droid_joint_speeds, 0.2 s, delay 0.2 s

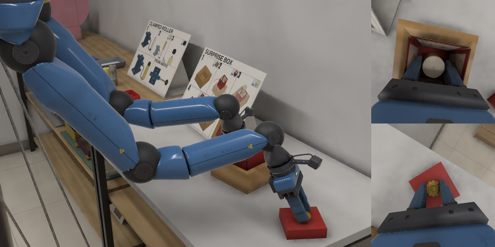R joints 2 29 71 -14 -79 -147, 684 -286 47, 35 -25 -90, -57 -82 0, 35. L joints -26 33 66 -17 -84 -130, 649 12 48, 35 16 -92, 42 -91 0, 56. Torso joints 685. Base. Camera 138 -1230 763, 23 89 -40, 96 -27 -4

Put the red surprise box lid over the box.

[-0.01, -0.03, 0.10, 0.01, -0.06, -0.05, 0.65, 0.00, 0.00, 0.07, 0.00, -0.07, -0.02, 0.43, 0.001, 0.000, 0.000, 0.00]
